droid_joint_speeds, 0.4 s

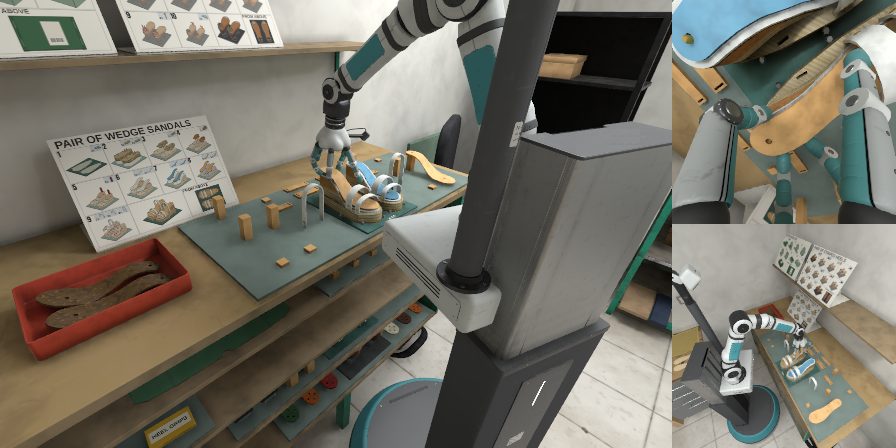R joints -20 19 109 -3 44 -93, 560 178 125, 14 2 -99, -42 91 -4, 52, tips 0 -35 147, 95 -31 143, 20 28 147, -19 26 146, -89 -29 145. Torso joints 706. Base. Camera -402 577 543, 79 -35 -51, -39 -92 2

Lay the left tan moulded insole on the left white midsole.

[0.00, 0.00, 0.00, 0.00, 0.00, 0.00, 0.58, 0.000, -0.016, -0.001, 0.033, -0.012, -0.026, 0.011, 0.015, 0.000, -0.011, 0.016, 0.001, -0.040, -0.012, -0.025, 0.000, 0.000, 0.000, 0.000]
